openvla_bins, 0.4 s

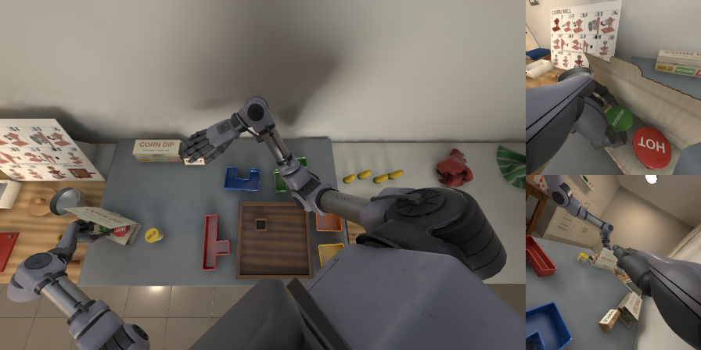R -169 -72 631, -39 48 79, -79 27 -55, 30, tips 55 104 74, 30 143 97, 5 154 102, -20 145 97, -44 122 86. L -604 191 668, 37 -5 93, 68 69 -23, 31, tips 15 -14 124, 23 -75 125, 5 -45 63, -12 -43 55, -28 -40 51. Base. Camera 1585, 0 -31 -95

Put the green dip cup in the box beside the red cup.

128 128 128 128 128 128 80 128 128 128 128 128 128 128 128 128 128 128 128 128 128 128 128 128 128 128 128 128 88 127 136 129 129 120 129 128 128 128 128 128 128 128 128 128 128 128 128
